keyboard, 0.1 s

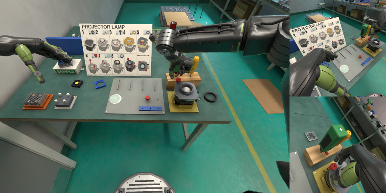R 152 400 461, 1 100 0, 83 -1 56, 35, tips 15 22 125, 24 72 125, 6 72 125, -10 40 66, -21 39 59. L -297 266 336, 54 82 -21, -35 -1 -94, 96, tips 15 12 123, 21 -106 124, 4 -106 125, -13 -107 122, -28 -104 102. Base. Head -1 51. Camera 553, 0 78 63, 100 0 0

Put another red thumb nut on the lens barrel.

R> a10 f2 s2 q8
